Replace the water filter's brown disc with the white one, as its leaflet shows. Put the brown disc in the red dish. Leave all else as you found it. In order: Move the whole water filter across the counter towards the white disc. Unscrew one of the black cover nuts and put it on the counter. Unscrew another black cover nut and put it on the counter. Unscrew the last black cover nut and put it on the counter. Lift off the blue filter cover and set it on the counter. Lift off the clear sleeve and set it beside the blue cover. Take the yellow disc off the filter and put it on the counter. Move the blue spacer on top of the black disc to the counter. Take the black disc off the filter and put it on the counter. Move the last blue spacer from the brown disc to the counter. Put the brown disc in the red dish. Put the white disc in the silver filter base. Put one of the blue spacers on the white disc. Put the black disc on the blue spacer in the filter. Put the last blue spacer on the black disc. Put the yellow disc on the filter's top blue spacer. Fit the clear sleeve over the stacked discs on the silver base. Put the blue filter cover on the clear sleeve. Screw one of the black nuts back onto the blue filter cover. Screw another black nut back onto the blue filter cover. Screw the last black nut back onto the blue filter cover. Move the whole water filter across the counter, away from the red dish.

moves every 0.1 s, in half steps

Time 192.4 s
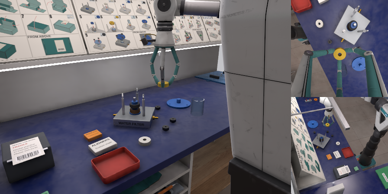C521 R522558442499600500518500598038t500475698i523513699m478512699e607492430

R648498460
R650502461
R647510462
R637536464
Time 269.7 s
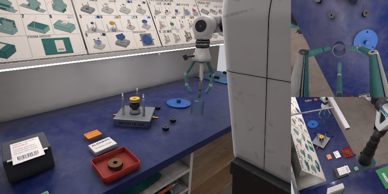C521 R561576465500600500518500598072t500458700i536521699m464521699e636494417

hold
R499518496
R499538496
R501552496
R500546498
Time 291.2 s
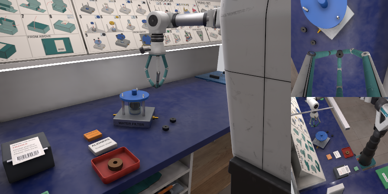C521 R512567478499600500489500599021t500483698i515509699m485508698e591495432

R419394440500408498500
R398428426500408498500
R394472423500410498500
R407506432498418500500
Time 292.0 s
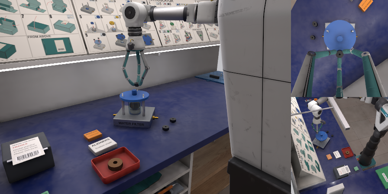C521 R490563462500600500423501564021t500483698i515509699m485508698e574492432

hold
hold
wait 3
R500500498
R500504498
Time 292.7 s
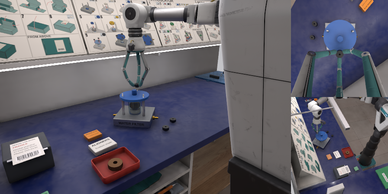C521 R490564462500600500423500563021t500483698i515509699m485508698e574493432

R501506496
R501508496
R501508496
R501508496
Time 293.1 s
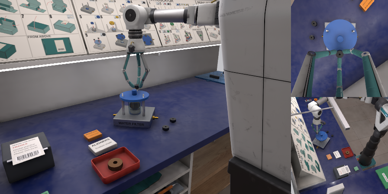C521 R490566462500600500423500564021t500483698i515509699m485508698e574493432

R500508498
R500508498
R500508498
hold
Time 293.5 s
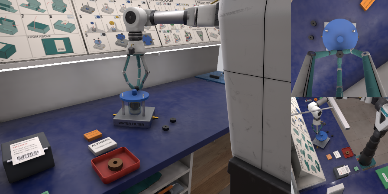C521 R490568462500600499423500563021t500483698i516509699m486508698e574494432

hold
R500500498502508500500
R501500496502550500500
R501500496500596500500
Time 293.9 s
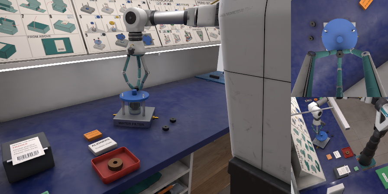C521 R490568462500600500428500569021t500483698i516508699m486509698e575494432

R501500496500632500500
R499500496500646500500
R499500496500650500500i482492494m512492495
R499500496500650500500
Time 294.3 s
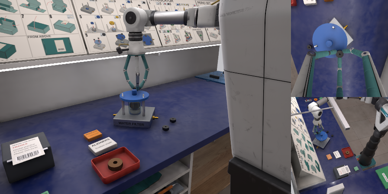C521 R490568462500600500500500600021t500483698i516508699m486509698e575495432

R499500496500650500500
R499500496500652500500
R498500498500652500500
R498500498500650500500
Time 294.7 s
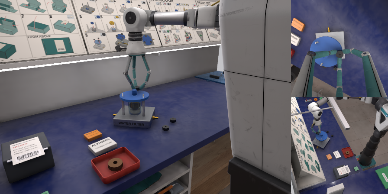C521 R490568462500600500578500563021t500483698i515508699m486508698e574496432

R498500498500650500500
R498500498500650500500e500500500
R500500498500650500500
R500500498500650498500
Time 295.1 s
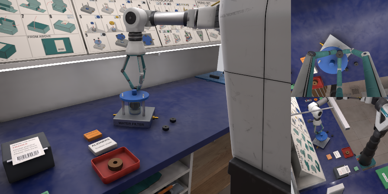C521 R490568462499600500598500480021t500483698i515509699m485508698e574496432

R500500498500652498500
R500500498500652500500
R500500498500652500500
R500500498500650500500
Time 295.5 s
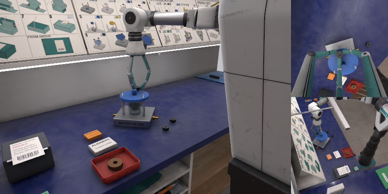C521 R490568462500600500555500417021t500483698i515509699m485508698e574497432

R500500498500650500500t501510497m515492495
R500500498500650500500
R500500498500650500500
R500500498500650500500
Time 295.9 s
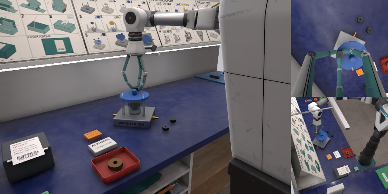C521 R490568463500600500460500409021t500483698i515509699m485509698e574498432

R500500498500650500500
R502500498500650500500
R502500498500650500500
R500500498500642500500
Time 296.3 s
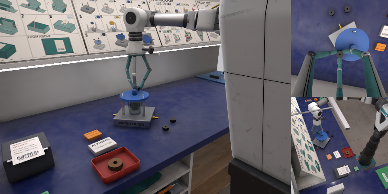C521 R490568463500600500404500474021t500483698i516509699m486509698e574499432

R500500498500602500500
hold
Rt501510497i482491493m513491495
hold
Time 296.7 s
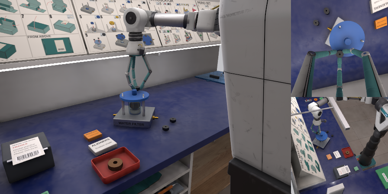C521 R490568463500600500402500518021t500483698i516508699m486508698e574499432

hold
Rt501508498i487494495m510494496
R501500496500498498500t500503499i495498499m503498499
R499500496500492498500t500499500i501500500m499500500
R499500496500478500500t500498500i501500500m499500500
